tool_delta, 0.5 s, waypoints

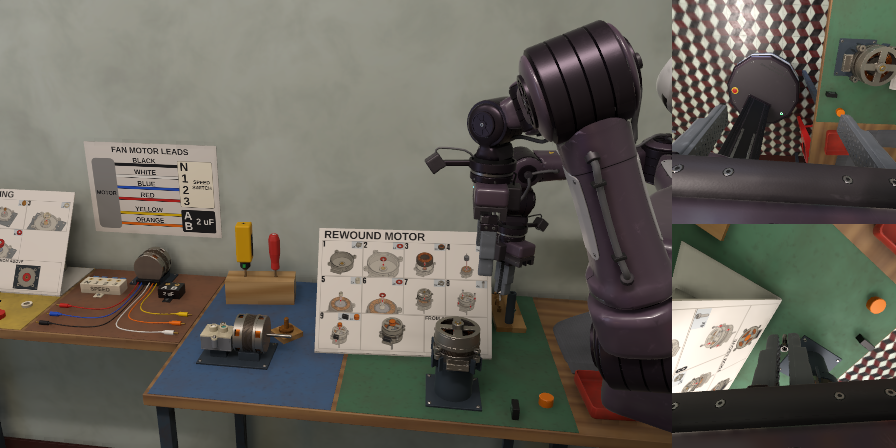R 378 617 1260, -5 100 -4, 53 0 -85, 8. L 236 379 901, 0 100 0, 19 0 98, 110. Base. Camera 1606, 0 35 94, 100 0 0

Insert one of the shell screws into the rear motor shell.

R396538493499488490498 L500499500500500502500 B500500500
